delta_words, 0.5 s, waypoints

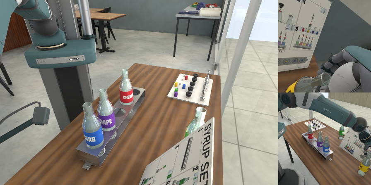R -184 309 75, 0 100 0, 30 0 -95, 21, tips 15 29 124, 24 65 126, 7 65 125. Base. Camera 506, 0 54 84, 100 1 0

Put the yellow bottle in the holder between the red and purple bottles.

R right 2 up 37 away 3 close 17t502525491i498486495m499488495 B500500500
